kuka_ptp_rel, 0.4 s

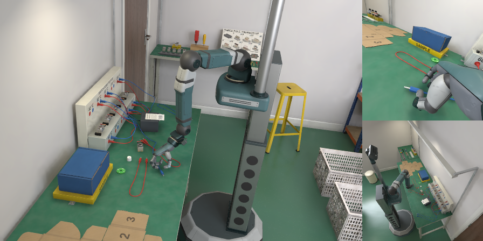R joints -50 77 109 -50 39, 352 398 818, -15 41 -90, 94 34 0, 12, tips 18 28 107, 18 66 108, 6 44 74. Torso joints 830. Base. Camera 48 1718 1824, 15 -87 -47, -97 -21 8

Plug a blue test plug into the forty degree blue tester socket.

PTP_REL {A1 -0.90, A2 3.21, A3 -3.52, A4 0.43, A5 -0.09}
GRIP(11.9)
